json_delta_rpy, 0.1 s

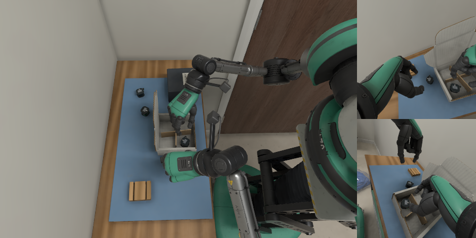R 430 -124 104, -7 29 -95, 68 71 17, 19, tips 15 23 124, 15 70 125, 7 43 74, -10 40 66, -21 39 59. L 450 7 149, 6 -30 -95, -99 -16 -2, 24, tips 15 -20 124, 15 -74 126, 6 -43 74, -10 -41 66, -21 -39 60. Base. Camera 437 240 799, 2 -50 -87, -100 -6 1

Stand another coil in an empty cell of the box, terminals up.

{"right": {"position": {"x": 3.5, "y": -19.0, "z": 8.0}, "rotation": {"roll": -0.6, "pitch": 0.8, "yaw": -3.5}, "grip": 0.22}, "left": {"position": {"x": 3.5, "y": -3.5, "z": -5.6}, "rotation": {"roll": -0.9, "pitch": -0.2, "yaw": 3.7}}}
